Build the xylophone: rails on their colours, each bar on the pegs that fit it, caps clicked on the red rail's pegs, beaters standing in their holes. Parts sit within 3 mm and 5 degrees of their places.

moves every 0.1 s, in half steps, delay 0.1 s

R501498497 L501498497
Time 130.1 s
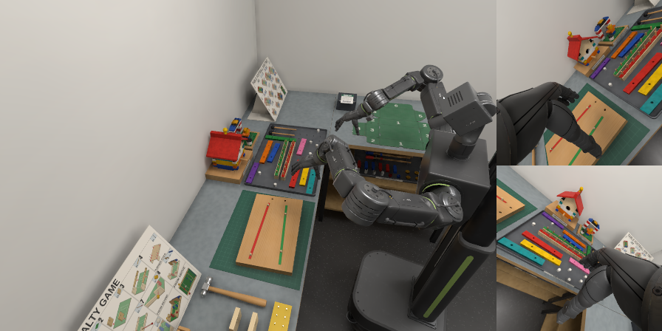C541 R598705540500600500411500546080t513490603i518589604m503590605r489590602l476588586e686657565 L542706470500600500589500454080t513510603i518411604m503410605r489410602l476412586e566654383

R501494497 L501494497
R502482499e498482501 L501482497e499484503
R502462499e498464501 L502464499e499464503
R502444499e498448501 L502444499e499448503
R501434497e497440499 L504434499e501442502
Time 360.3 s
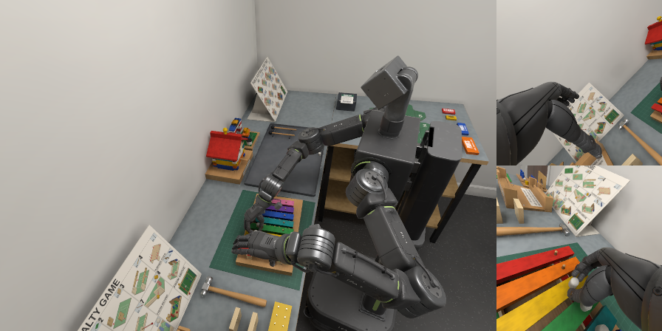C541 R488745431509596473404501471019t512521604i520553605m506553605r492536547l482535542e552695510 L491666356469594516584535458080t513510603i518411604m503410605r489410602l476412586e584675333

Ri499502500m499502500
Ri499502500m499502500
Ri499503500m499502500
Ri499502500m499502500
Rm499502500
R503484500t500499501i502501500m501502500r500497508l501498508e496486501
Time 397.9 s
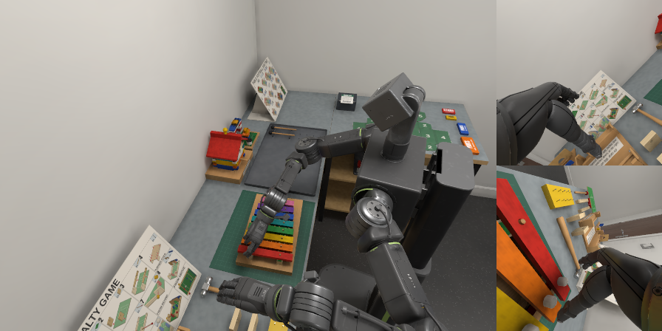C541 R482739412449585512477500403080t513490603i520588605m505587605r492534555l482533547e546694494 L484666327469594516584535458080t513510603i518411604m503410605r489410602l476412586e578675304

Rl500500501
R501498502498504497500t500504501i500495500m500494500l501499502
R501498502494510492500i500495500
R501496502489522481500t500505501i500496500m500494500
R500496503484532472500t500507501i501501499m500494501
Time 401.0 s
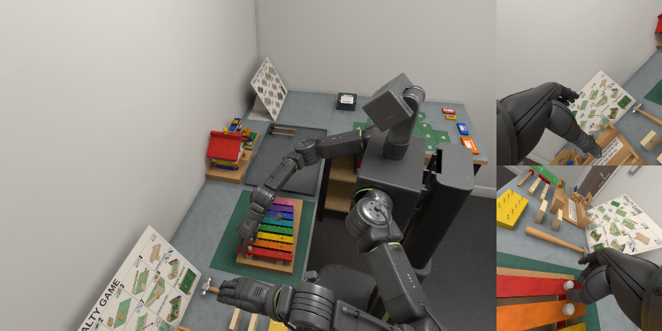C541 R482739413500600500428500431033t513521605i520587605m505547605r492534556l482532550e544692489 L484666327469594516584535458080t513510603i518411604m503410605r489410602l476412586e578675304

Rt500504500
Rt500503500
Rt500503500
Rt500504500
hold
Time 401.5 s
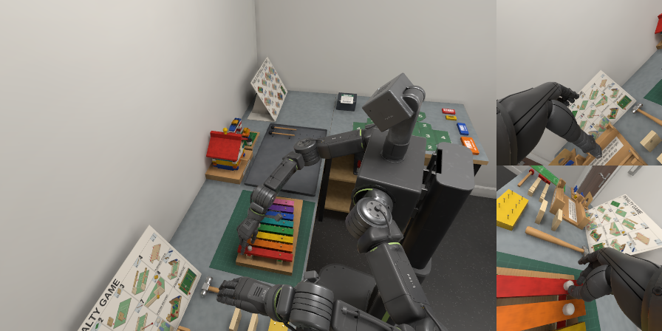C541 R482739413500600500428500431027t513527605i520587605m505547605r492534556l482532550e544692489 L484666327469594516584535458080t513510603i518411604m503410605r489410602l476412586e578675304

Rt499504500
Rt500504499i500497501m500498499
Rt502517493i500489503m500491496r500500498l500501499
Rt500501500i500496500m501500500r500500499l500500501
Ri500499499r501500500l500500501
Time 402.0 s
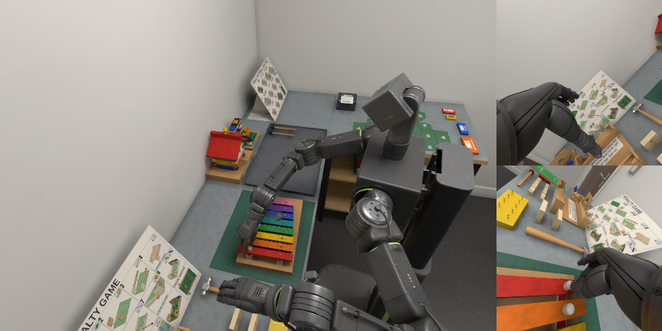C541 R482739413500600500428500431012t514537602i520581607m505543604r492534555l482533549e544692489 L484666327469594516584535458080t513510603i518411604m503410605r489410602l476412586e578675304

Rr500500501l500500501
Ri500503498m500502501
Ri500503498
Ri500504498
Rt502516493i500499500m499493496r500500499l500500499
Rt499500500i500505498m500501500r500500501l501500500
Rt500498500i501504498m500501500r500500501
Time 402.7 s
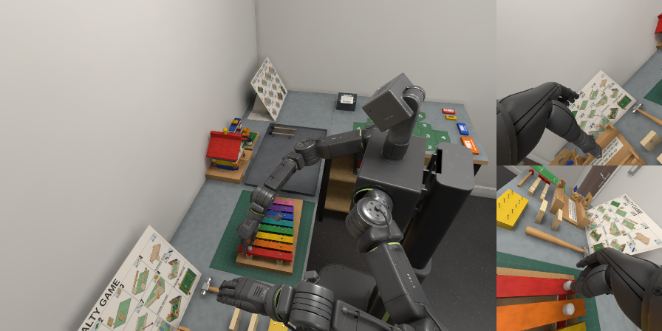C541 R482739413500600500428500431010t514538602i519578607m505544604r492534555l482533550e544692489 L484666327469594516584535458080t513510603i518411604m503410605r489410602l476412586e578675304

Rt499493503i501505498r500500501
Ri501504498
Ri500503498
Ri500504498
Rt501510496i500503499m500496498r500500499l500500499
Rt500500499i500508498m500501501l499500500
Ri500504498m500501501
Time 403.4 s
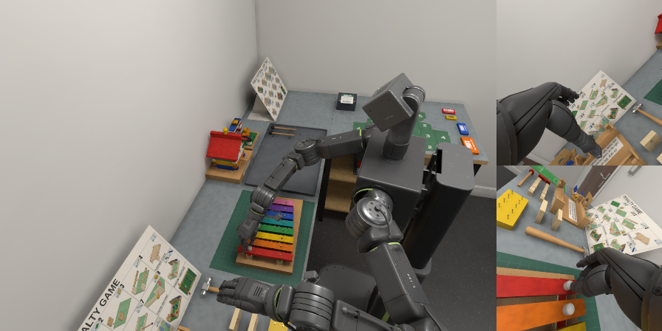C541 R482739413500600500428500431013t513537603i520580607m505545604r492534555l482533550e544692489 L484666327469594516584535458080t513510603i518411604m503410605r489410602l476412586e578675304

Rm500502501
Ri500499499
Rt500499501i500497500l501500500
Ri500495500
Ri500495500
Ri500496500
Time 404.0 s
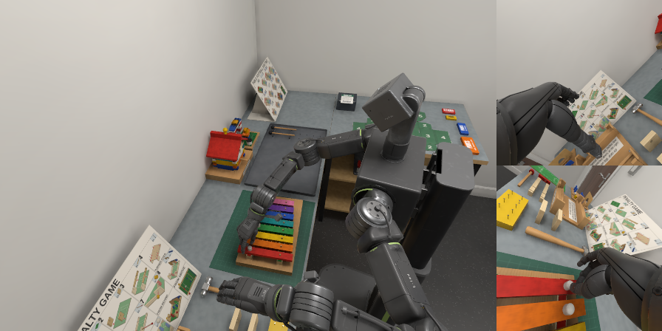C541 R482739413500600500428500431019t512531605i520580606m505547605r492534555l482533550e544692489 L484666327469594516584535458080t513510603i518411604m503410605r489410602l476412586e578675304

Ri500496500
Ri500495500
hold
Ri500496500
Ri500495500
hold
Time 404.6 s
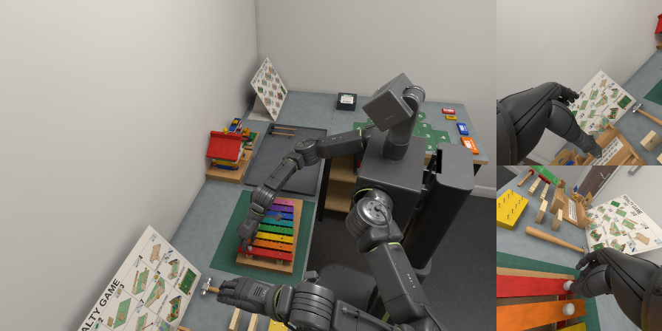C541 R482739413500600500428500431015t512531605i520572605m505547605r492534555l482533550e544692489 L484666327469594516584535458080t513510603i518411604m503410605r489410602l476412586e578675304

Ri500495500
Ri500495500
Ri500495500
Ri500495500
Ri500495500
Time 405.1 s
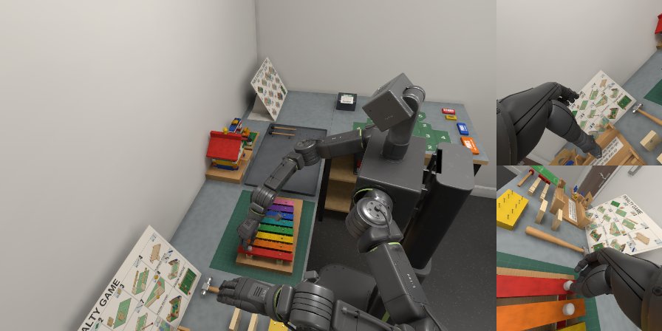C541 R482739413500600500428500431011t512532605i519563605m505547605r492534555l482533550e544692489 L484666327469594516584535458080t513510603i518411604m503410605r489410602l476412586e578675304

Ri500495500
Ri500495500
Ri500495500
R503504500i500495500
R501512502i500495500
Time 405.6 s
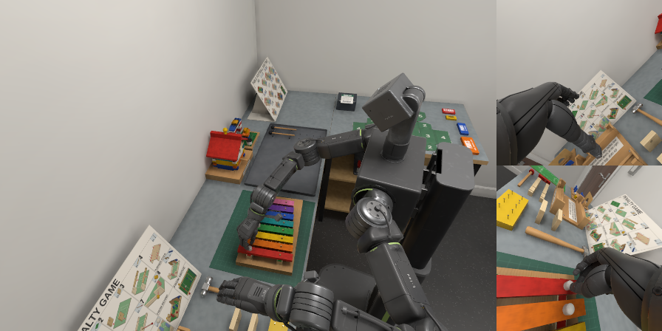C541 R482739413500600500428500431007t512532605i519557605m505547605r492534555l482533550e544692489 L484666327469594516584535458080t513510603i518411604m503410605r489410602l476412586e578675304

R501520502i500494500
R503522500i500494500
R503520500i500494500
R504518502
R504520502502500499500m500502502
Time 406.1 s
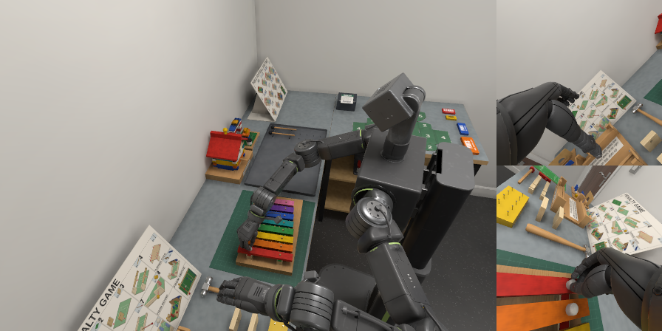C541 R482743413499600499428499431002t513532605i520548606m505545603r492534555l482533550e545694488 L485666327469594516584535458080t513510603i518411604m503410605r489410602l476412586e578675304

hold
R504510502m500503504
R505496504m500504504
R505484504m501505504
Rt500501499m501505504
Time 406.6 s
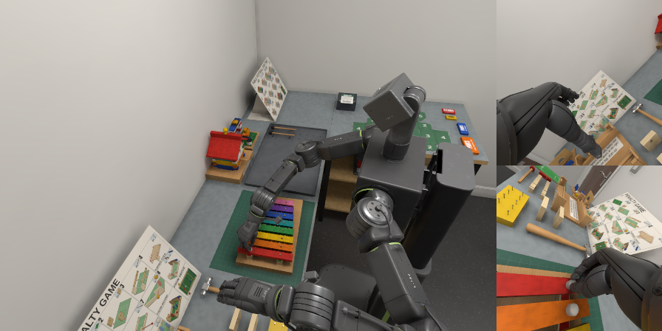C541 R482742413500600500428500431002t512531605i520547606m505545604r492534555l482533550e545694488 L484666327469594516584535458080t513510603i518411604m503410605r489410602l476412586e578675304

hold
R503492500m500499500
Rt500499500m500498498
hold
R502498503m500499499
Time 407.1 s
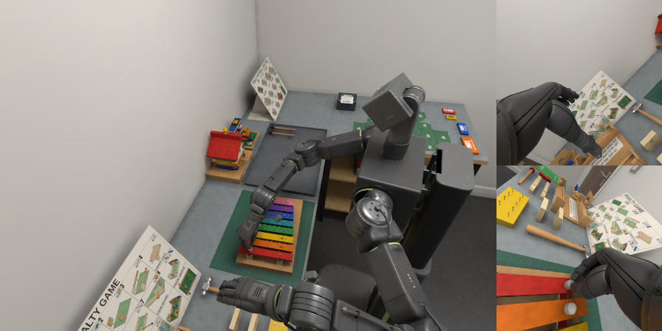C541 R482741413500600500428500431003t512532604i520547606m506548606r492534555l482533550e545693488 L484666327469594516584535458080t513510603i518411604m503410605r489410602l476412586e578675304

R506498515
R512494533
R517494547
R518496551
R514504539
